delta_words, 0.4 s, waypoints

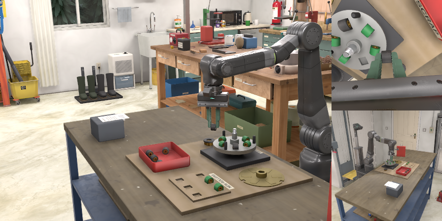R 163 489 1516, 1 100 0, -96 1 26, 19. Base. Camera 1705, -1 27 96, 100 3 0

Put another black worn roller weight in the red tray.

R left 150 down 42 near 34 cw 18 close 19 B500500500
